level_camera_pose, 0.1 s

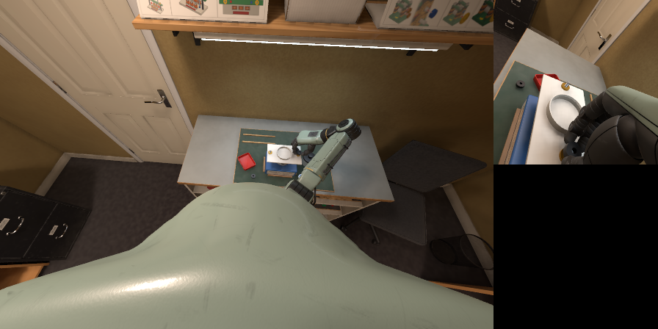R 281 733 470, 0 100 1, -87 -1 49, 15, tips 20 39 148, 31 73 150, 8 74 149, -14 52 68. Camera 915, 0 88 47, 100 0 0
R570683368500600501413499549015t500500500i500500500m500500500r500500500

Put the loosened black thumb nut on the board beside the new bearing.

R570683367500600500413500549000t502523492i498487495m500489495
